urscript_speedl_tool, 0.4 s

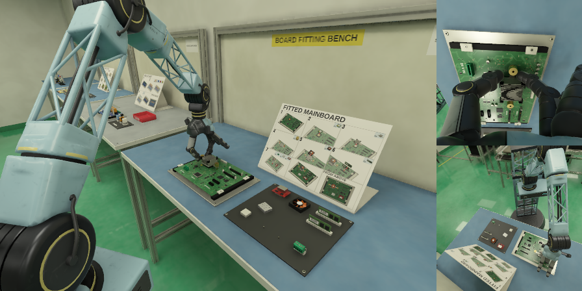R -94 470 953, 0 100 1, 77 0 64, 25, tips 0 -24 175, 30 125 157, 0 25 179, -30 123 158. Base. Camera 527, -2 41 91, 100 5 0

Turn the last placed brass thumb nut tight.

speedl(in_tool([0.046, 0.042, 0.001, 0.00, 0.00, 0.00]), a=5)
rq_move(229)
set_thumb([0.000, 0.000, 0.000])
set_index([0.000, 0.000, 0.000])
set_middle([0.000, 0.004, 0.000])
set_ring([0.000, 0.000, 0.000])
set_base([-0.001, 0.000, 0.002])
